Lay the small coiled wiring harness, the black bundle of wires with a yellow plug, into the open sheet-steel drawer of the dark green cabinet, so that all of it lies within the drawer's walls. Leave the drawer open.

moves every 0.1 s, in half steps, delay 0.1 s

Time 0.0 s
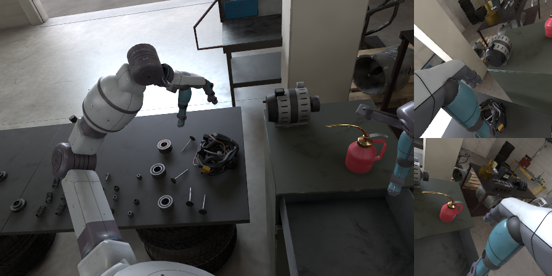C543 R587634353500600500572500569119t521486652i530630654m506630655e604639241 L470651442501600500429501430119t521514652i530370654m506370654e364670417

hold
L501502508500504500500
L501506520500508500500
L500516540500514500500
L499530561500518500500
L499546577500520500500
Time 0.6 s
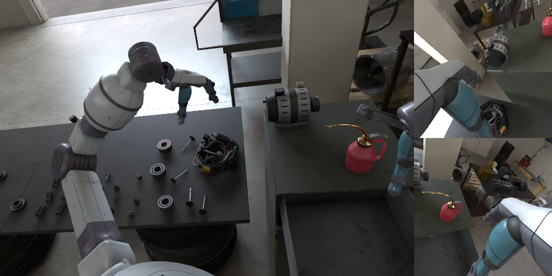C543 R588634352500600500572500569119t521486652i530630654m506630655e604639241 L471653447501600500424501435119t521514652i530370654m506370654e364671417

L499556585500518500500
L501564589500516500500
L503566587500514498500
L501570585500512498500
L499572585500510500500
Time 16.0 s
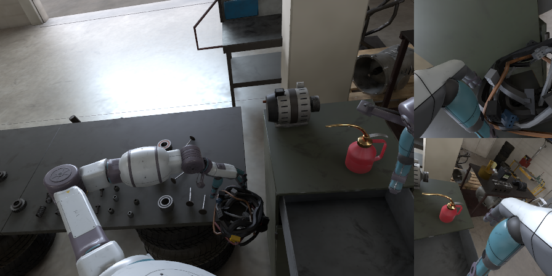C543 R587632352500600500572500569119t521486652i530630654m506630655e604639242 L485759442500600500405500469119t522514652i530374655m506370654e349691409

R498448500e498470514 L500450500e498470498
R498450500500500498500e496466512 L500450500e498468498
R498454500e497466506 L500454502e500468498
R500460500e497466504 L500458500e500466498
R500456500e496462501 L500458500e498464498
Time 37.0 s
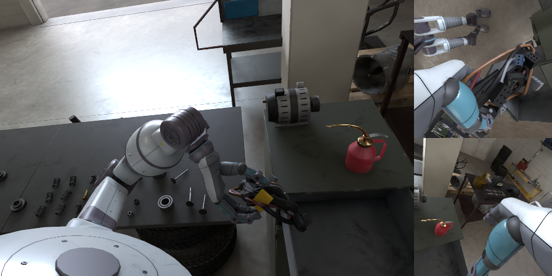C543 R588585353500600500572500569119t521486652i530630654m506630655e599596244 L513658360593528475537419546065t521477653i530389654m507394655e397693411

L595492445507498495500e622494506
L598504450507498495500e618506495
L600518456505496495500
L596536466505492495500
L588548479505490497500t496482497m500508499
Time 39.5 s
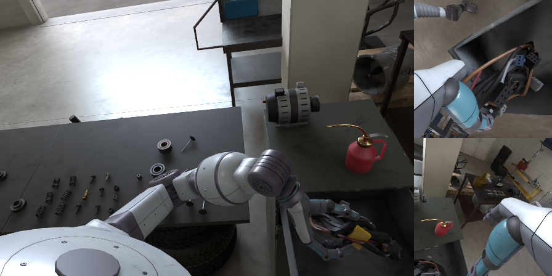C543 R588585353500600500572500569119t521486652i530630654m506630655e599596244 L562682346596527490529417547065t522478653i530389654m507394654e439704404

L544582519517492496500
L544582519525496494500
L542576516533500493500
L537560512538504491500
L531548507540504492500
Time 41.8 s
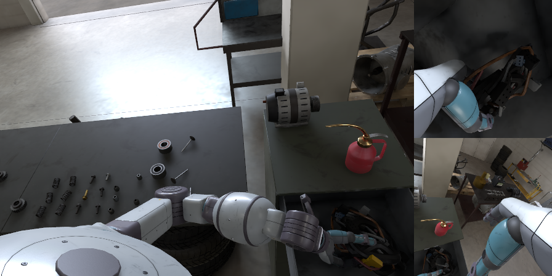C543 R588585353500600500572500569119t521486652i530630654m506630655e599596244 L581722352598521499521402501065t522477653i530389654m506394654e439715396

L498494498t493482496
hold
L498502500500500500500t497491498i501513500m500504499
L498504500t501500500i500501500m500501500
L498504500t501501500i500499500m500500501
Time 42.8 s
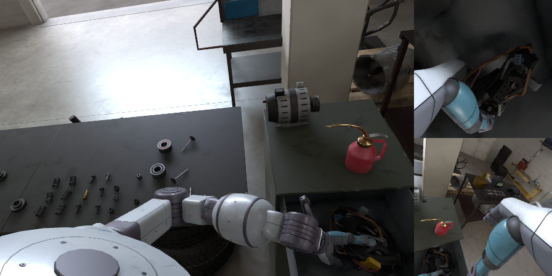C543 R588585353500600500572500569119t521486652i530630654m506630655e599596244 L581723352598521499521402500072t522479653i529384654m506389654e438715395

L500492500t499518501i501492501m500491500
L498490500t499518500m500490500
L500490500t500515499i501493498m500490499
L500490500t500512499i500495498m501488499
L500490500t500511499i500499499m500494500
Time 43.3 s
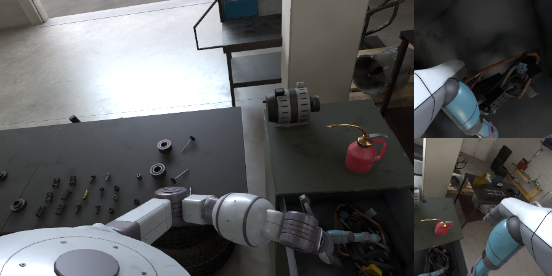C543 R587584353500600500572500569119t521486652i530630654m506630655e599596244 L581722352598520499520402500110t521502653i530371653m506373654e439715395

L498490500t500508499i499506502m500500501
L498492500i499509503m500504501
L500494500i499510504
Li500511504
Li500510503
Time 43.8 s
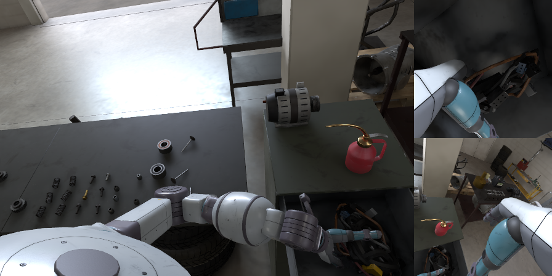C543 R588585353500600500572500569119t521486652i530630654m506630655e599596244 L581720352598520499520402500119t521514652i530371653m506369654e439714396

L500496500i500507501
Li500505501
L500496500
Li500498500
Lt500502500i500495499m500499500
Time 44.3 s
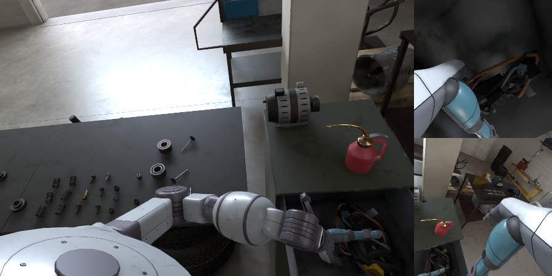C543 R588584353500600500572500569119t521486652i530630654m506630655e599596244 L581720352598521499521402500119t521514652i529373654m506370654e439714396

Lt500511495i500486493m500493496
Lt500520489i500480487m500483489
Lt504525482i500477482m500473481
Lt499519484i501483483m500482485
hold
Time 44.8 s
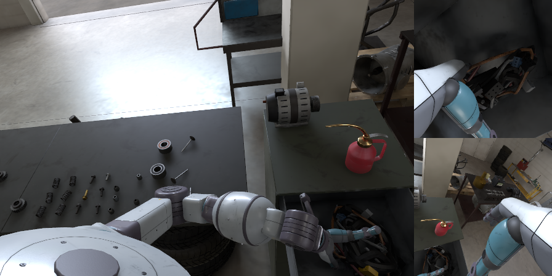C543 R588584353500600500572500569119t521486652i530630654m506630655e599596244 L581720352598520500520402500119t524538638i529346637m506347640e439714396

Lt498504495i500496495m500495494
Li500499498
hold
L500498500i501502501
L494498501501502508500i501503502
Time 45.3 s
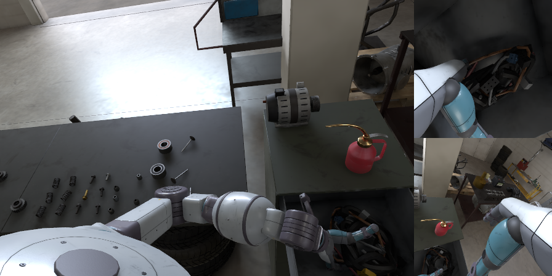C543 R588584353500600500572500569119t521486652i530630654m506630655e599596244 L581720352598520500520402500119t521544630i530338628m506340631e439714396

L486500502502502514500i500503503
L482500501502502516500i500504503e514476516
L480502501502500516500i500505504
L478502501500500516500
L476500500502500516500i500504504
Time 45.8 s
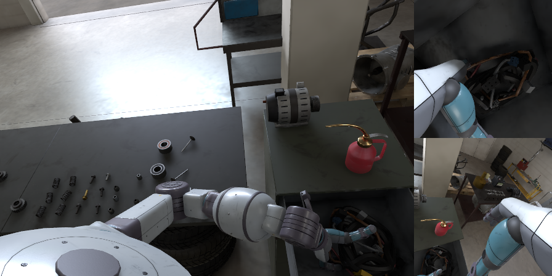C543 R588585353500600500572500569119t521486652i530630654m506630655e599596244 L577721352595530499530405500119t521544630i530339629m506339631e441711398

L476502500501500518500
L476502500501500518500i500505504
L478504501499500518500i500506504
L476504500500500516500i500506503
L476506500500500516500i500500499
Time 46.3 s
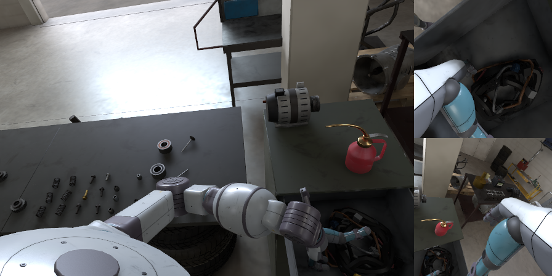C543 R587584353500600500572500569119t521486652i530630654m506630655e599596244 L571722352590543499543410500119t521544630i530343633m506339631e442708400

L478504501502500514500i500497498
L486488502501500510500i500497498
L496468501i500498499
L500440502i500499499
L500422500
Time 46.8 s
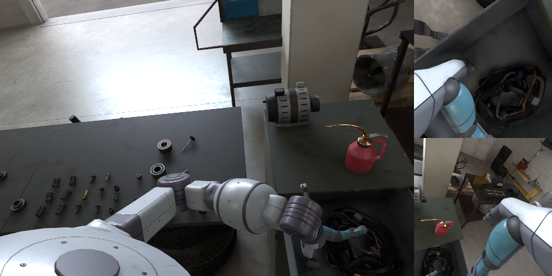C543 R587584353500600500572500569119t521486652i530630654m506630655e599596244 L567719352586550499550414500119t521544630i530341631m506339631e444705401

L498404502
L497394506
L497388508e534424529
L495388505e528398541
L491386507e517376547
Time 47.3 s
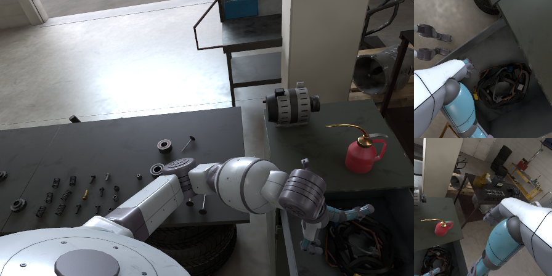C543 R587584353500600500572500569119t521486652i530630654m506630655e599596244 L566693353586550499550414500119t521544630i530340630m506339631e452693406

L487390508e507372546
L487400508e501384536
L487416506e503416523
L489436506e502446512
L493458505e499458510
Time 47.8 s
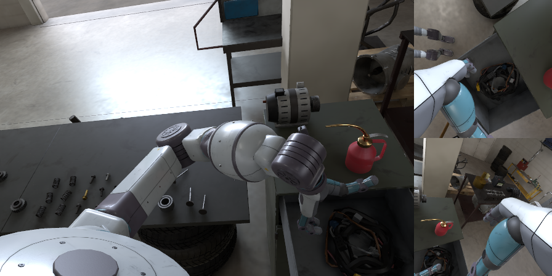C543 R587584352500600500572500569119t521486652i530630654m506630655e599596244 L562668354587550499550413500119t521544630i530340630m506339631e455665416

L497476504e497468508
hold
hold
hold
hold
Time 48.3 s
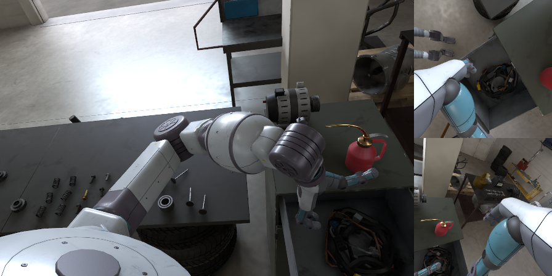C543 R587584353500600500572500569119t521486652i530630654m506630655e599596245 L562664355586550499550414500119t521544630i530340630m506339631e454659417

hold
L500502500
L502504500
hold
hold
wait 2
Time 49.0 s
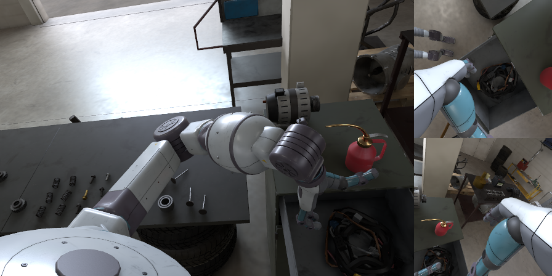C543 R587584353500600500572500569119t521486652i530630654m506630655e599596245 L562664355587550499550413500119t521544630i530340630m506339631e454659417

hold
hold
hold
hold
hold
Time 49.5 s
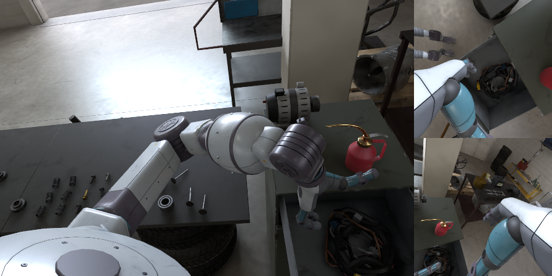C543 R587584353500600500572500569119t521486652i530630654m506630655e599596245 L562664355587550499550413500119t521544630i530340630m506339631e454659417

done
